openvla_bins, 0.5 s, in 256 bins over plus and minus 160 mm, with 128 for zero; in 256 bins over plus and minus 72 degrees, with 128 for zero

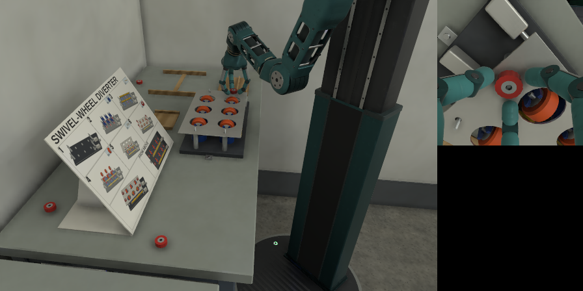R 57 -217 1306, -1 84 54, 16 54 -83, 37, tips 0 -27 153, 23 13 152, -23 13 152. Base. Camera 632, 1 -84 -55

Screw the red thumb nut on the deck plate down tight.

128 128 128 128 124 126 64 128 128 128 128 128 128 128 128 128 128 128 128
